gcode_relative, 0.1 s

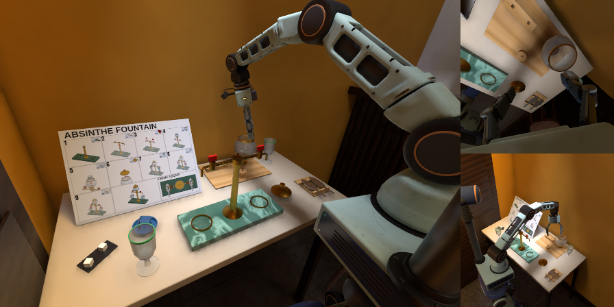R 617 112 214, -10 -27 -96, 94 -34 0, 112. Base. Camera -164 459 535, 84 -28 -46, -29 -96 6

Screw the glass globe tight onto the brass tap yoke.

G91 G1 X19.2 Y-4.9 Z-8.8 A3.4 B-1.5 C-3.1 S111.5
